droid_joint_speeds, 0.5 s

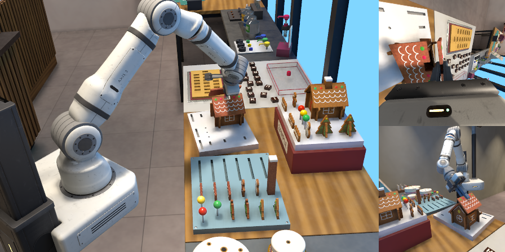R joints 15 43 94 68 43 -26, 723 -34 142, 47 53 -71, 47 54 70, 6. Torso joints 506. Base. Camera -428 -853 874, 63 56 -54, 64 -77 -6

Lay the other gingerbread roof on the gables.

[-0.01, 0.03, 0.00, 0.03, -0.01, -0.03, 1.00, 0.000, 0.000, 0.000, 0.000]
